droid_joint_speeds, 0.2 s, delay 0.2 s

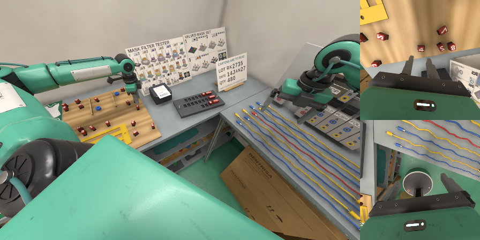R joints 98 37 -85 103 -81 98 -112, 559 -141 232, 0 0 -100, 0 -100 0, 110. L joints 115 85 -122 109 90 -83 151, 467 525 89, -1 0 -100, 78 62 -1, 35. Torso joints 627. Base. Head 29 51. Camera 120 39 562, 55 31 -78, 49 -87 0

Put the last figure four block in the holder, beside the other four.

[0.00, 0.00, 0.00, 0.01, 0.00, 0.00, 0.01, 0.00, -0.07, -0.01, -0.03, -0.02, -0.03, 0.10, -0.01, 0.68, 0.000, 0.000, 0.000, 0.00, 0.00, 0.00]
